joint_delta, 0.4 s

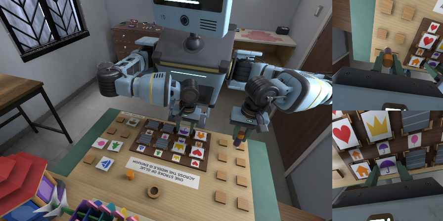R joints 125 8 -90 111 -87 89 -77, 367 39 897, 0 0 -100, 0 -100 0, 49. L joints 139 60 -94 126 104 -94 67, 407 255 967, 1 0 -100, 0 -100 0, 24. Torso joints 354. Base. Camera 880 101 1434, -74 -22 -64, -30 95 2

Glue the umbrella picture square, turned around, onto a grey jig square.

R495500495500494496500496 L500500500500500500500492 B500500500
